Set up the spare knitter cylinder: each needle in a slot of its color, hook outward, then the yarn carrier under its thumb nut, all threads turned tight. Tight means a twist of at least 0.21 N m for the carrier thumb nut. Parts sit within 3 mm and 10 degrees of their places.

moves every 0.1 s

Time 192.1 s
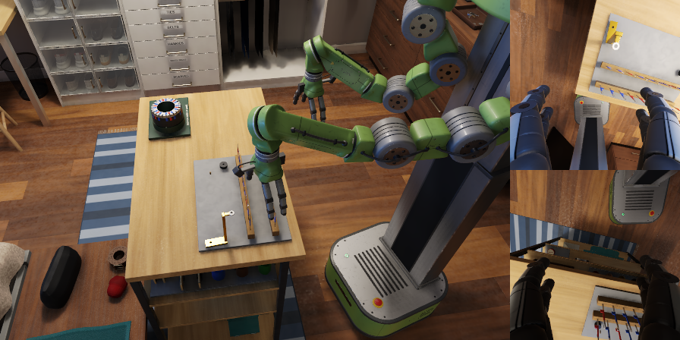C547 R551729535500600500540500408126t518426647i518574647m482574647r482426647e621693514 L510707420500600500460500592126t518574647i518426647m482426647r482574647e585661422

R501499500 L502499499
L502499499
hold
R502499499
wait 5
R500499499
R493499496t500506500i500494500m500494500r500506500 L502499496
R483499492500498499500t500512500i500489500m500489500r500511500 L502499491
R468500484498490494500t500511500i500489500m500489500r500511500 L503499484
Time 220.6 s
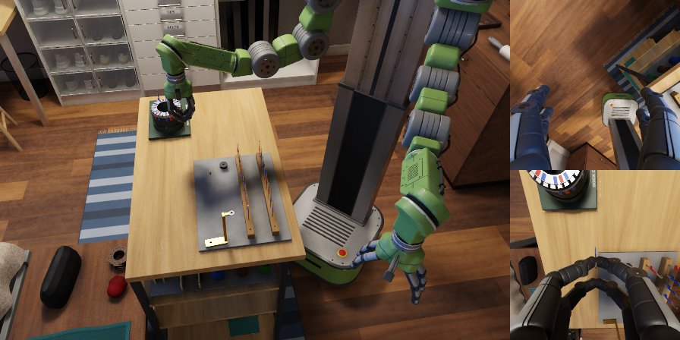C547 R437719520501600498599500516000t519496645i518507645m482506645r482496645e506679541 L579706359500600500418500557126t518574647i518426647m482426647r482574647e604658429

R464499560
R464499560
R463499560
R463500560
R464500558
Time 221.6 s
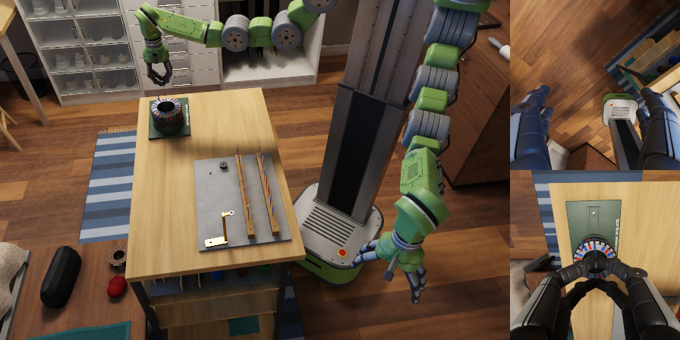C547 R411719570501600498599500517000t519496645i518507645m482506645r482496645e484666562 L579706359500600500418500557126t518574647i518426647m482426647r482574647e604658429

hold
hold
hold
hold
R497503502
R496504504500499499500
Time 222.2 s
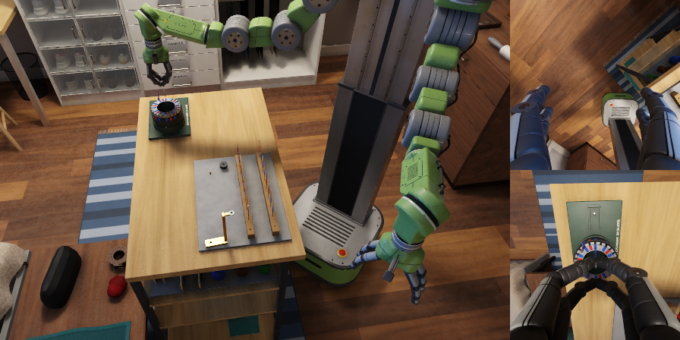C547 R410720570500600499599500516000t519496645i518507645m482506645r482496645e484667562 L579706359500600500418500557126t518574647i518426647m482426647r482574647e604658429

R495504505500499498500
R496505504
R496506502
R497508501
R498508500
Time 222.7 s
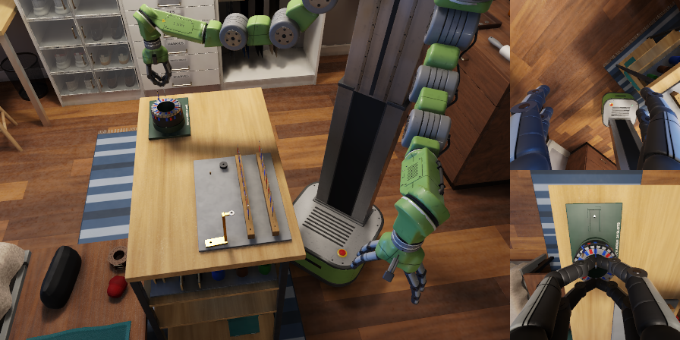C547 R410722572502600498598498517000t519496645i518507645m482506645r482496645e483666563 L579706359500600500418500557126t518574647i518426647m482426647r482574647e604658429

R498508499
R498508499
R497506499
hold
hold
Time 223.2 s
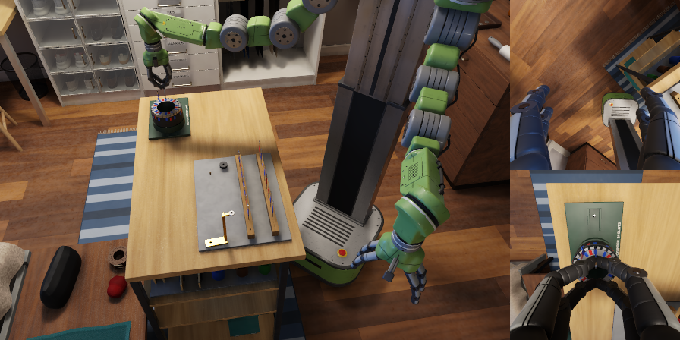C547 R410724572502600499598499517000t519496645i518507645m482506645r482496645e483667563 L579706359500600500418500557126t518574647i518426647m482426647r482574647e604658429

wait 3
R497503500
hold
hold
R497503500
R497505499
R498508498
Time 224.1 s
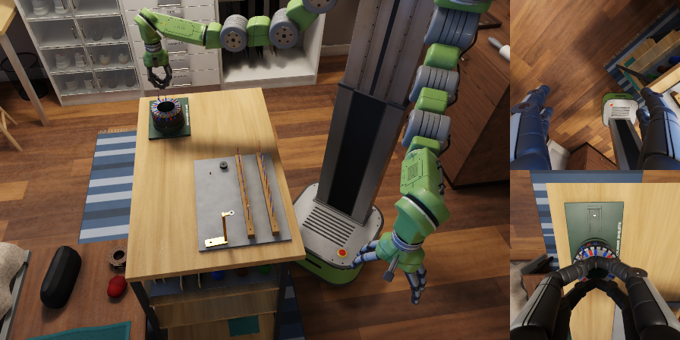C547 R410725572502600498598498517000t519496645i518507645m482506645r482496645e483667563 L579706359500600500418500557126t518574647i518426647m482426647r482574647e604658429

R498514499
R497518500
R497518500
R497515500
R497510500
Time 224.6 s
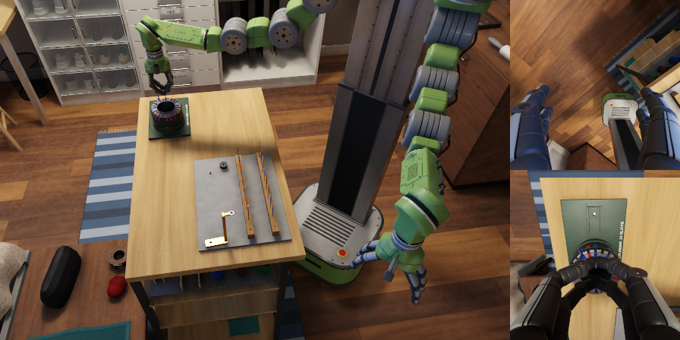C547 R410732571502600498598498517000t519496645i518507645m482506645r482496645e483669563 L579706359500600500418500557126t518574647i518426647m482426647r482574647e604658429

R497506500t500518490i500472483m500473484r500527483
Rt500506497i500490495m500490495r500510495
Rt500499500i500501500m500501500r500499500
R497503500t500499500r500499500
Rt500499500i500501500m500501500r500499500
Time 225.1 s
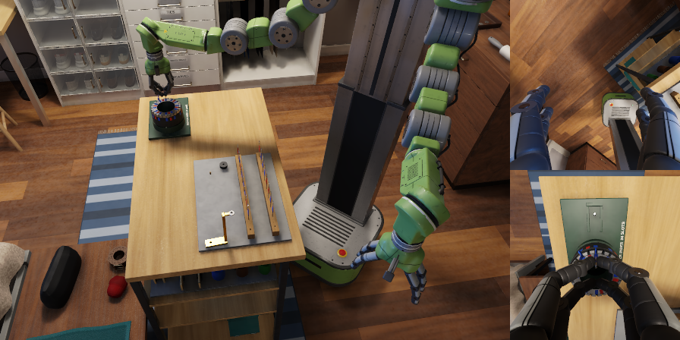C547 R410733571502600499598498517000t519494646i518510646m482508646r482494646e483670563 L579706359500600500418500557126t518574647i518426647m482426647r482574647e604658429

Rt500498500i500501500m500501500r500499500
Rt500498499m500500499r500499499
Rt500499499i500501499
R497501499t500499500i500501500m500501500r500499500
R498494499t500495501i500504500m500505501r500494501
